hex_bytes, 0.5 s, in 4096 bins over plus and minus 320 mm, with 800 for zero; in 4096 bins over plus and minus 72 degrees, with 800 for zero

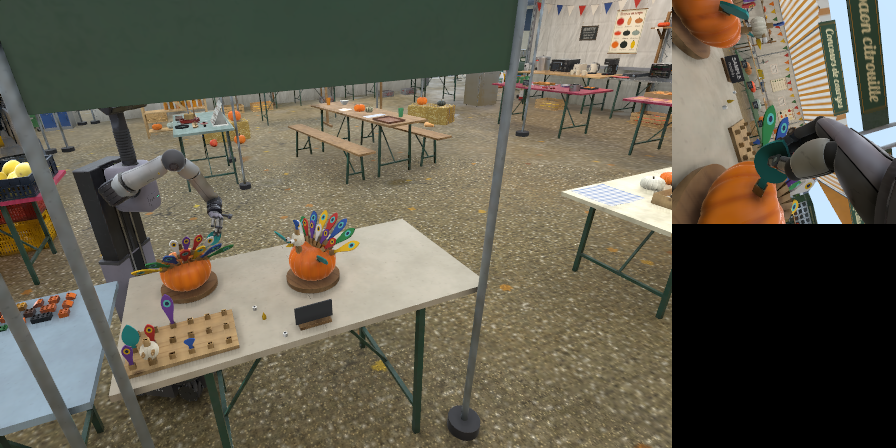R -559 749 1514, -10 72 -69, 53 -54 -65, 0, tips 14 33 104, 20 45 105, 5 44 106, -9 37 47. Base. Camera 936, -2 43 90, 100 5 0

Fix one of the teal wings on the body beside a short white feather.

7DD7F9846800800800FFF800800800800800800800800800800800800800800800
